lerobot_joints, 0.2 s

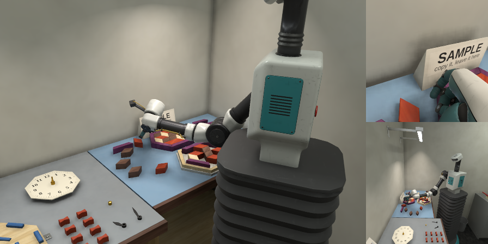R joints 31 -1 63 -35 -68 90, 619 -304 59, 36 10 -93, 23 -97 -1, 29, tips 17 17 107, 16 77 107, 7 44 74, -10 40 66, -22 39 60. Torso joints 446. Base. Camera -64 926 730, 33 -86 -39, -93 -37 2
{"j1.pos": 31.2, "j2.pos": -1.3, "j3.pos": 63.0, "j4.pos": -34.7, "j5.pos": -68.4, "j6.pos": 90.4, "grip.pos": 30, "thumb_x.pos": 16.6, "thumb_y.pos": 16.6, "thumb_z.pos": 106.7, "index_x.pos": 16.1, "index_y.pos": 77.0, "index_z.pos": 107.4, "middle_x.pos": 6.5, "middle_y.pos": 43.6, "middle_z.pos": 74.4, "ring_x.pos": -9.8, "ring_y.pos": 40.1, "ring_z.pos": 66.5, "little_x.pos": -21.6, "little_y.pos": 38.8, "little_z.pos": 60.0, "t1.pos": 445.6, "forward.pos": 0.0, "left.pos": 0.0, "turn_left.pos": 0.0}

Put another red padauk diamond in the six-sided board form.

{"j1.pos": 35.8, "j2.pos": -2.2, "j3.pos": 51.9, "j4.pos": -40.0, "j5.pos": -64.4, "j6.pos": 101.2, "grip.pos": 30, "thumb_x.pos": 16.6, "thumb_y.pos": 16.4, "thumb_z.pos": 106.2, "index_x.pos": 16.2, "index_y.pos": 77.1, "index_z.pos": 107.4, "middle_x.pos": 6.7, "middle_y.pos": 43.6, "middle_z.pos": 73.6, "ring_x.pos": -9.8, "ring_y.pos": 40.1, "ring_z.pos": 66.6, "little_x.pos": -21.5, "little_y.pos": 38.8, "little_z.pos": 59.3, "t1.pos": 445.7, "forward.pos": 0.1, "left.pos": 0.0, "turn_left.pos": 0.0}
